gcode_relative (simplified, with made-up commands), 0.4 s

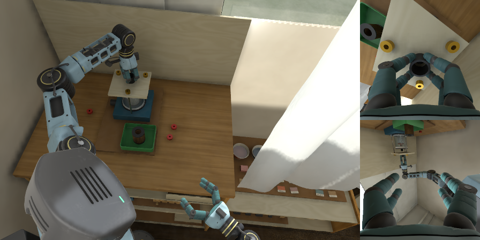R 357 38 220, -25 97 0, -97 -25 0, 80, tips 19 -48 131, 19 48 131, -19 48 131, -19 -48 131. L 388 620 226, 0 0 -100, 7 100 0, 13, tips 19 14 130, 19 -15 130, -19 -15 130, -19 15 130. Base. Camera 137 -150 1052, 33 46 -82, 86 -51 5

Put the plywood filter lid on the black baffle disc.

T2 G91 G1 X0.2 Y-0.1 Z-4.5 A0.0 B0.0 C0.0 S0.0
T2 M100 (middle) 0.0 -0.1 -1.0
